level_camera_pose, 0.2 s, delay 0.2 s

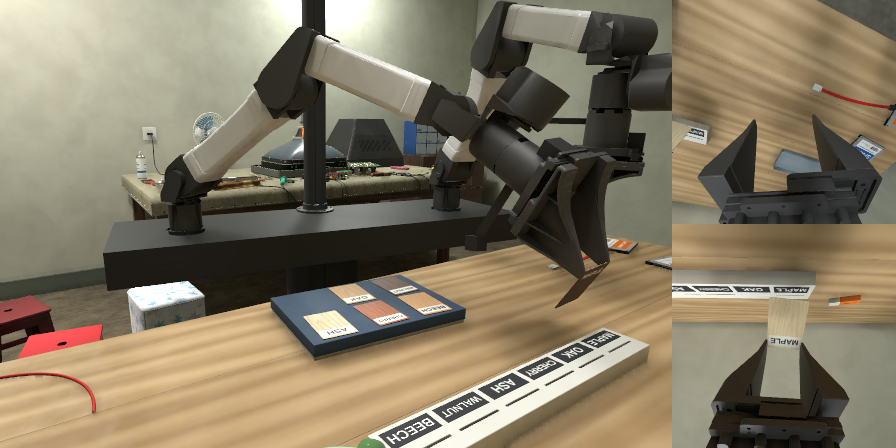R 281 148 460, 47 50 -73, 86 -8 50, 44. L 366 118 684, -1 100 2, 53 -1 85, 75. Camera 254, 0 22 98, 100 0 0
R570537365547550427586492550044 L591530421499600502553499585075

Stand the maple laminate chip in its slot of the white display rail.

R579540359550536422586491551034
